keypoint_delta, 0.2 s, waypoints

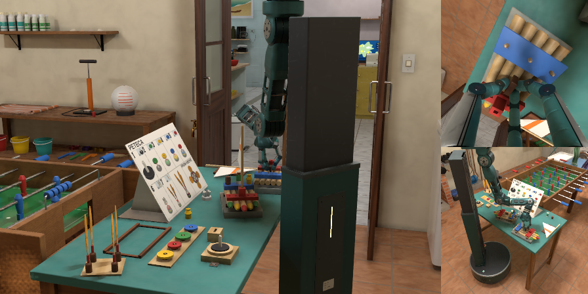R 195 585 2077, 11 99 9, -98 9 20, 9, tips 0 -19 153, 9 5 150, -9 5 150. Base. Camera 668, 0 23 97, 100 1 0

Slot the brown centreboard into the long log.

R500505500491501502509499498t500512495i494496496m507496496
